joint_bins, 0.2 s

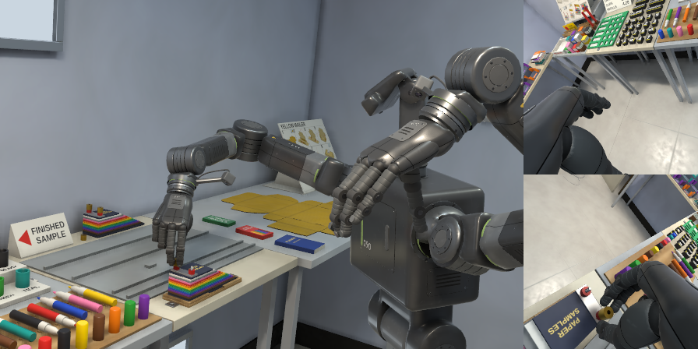R joints 116 49 -107 101 116 -50 -23, 499 -135 92, 0 0 -100, 38 92 0, 17, tips 15 31 124, 24 63 126, 6 63 125, -10 40 66, -22 39 59. L joints 20 112 24 88 110 -88 7, 381 494 354, 0 0 -100, -100 0 0, 96, tips 15 12 123, 21 -106 124, 4 -106 125, -13 -107 122, -28 -104 102. Torso joints 214. Base. Camera 788 1195 556, -32 -93 -19, -95 31 10

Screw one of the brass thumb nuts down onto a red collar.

111 112 147 92 165 81 37 45 128 128 128 128 128 128 128 128 128 128 128 128 128 128 128 128 128 128 128 128 128 128 255 128 128 128 128 128 128 128 128 128 128 128 128 128 128 128 128 128 128 128
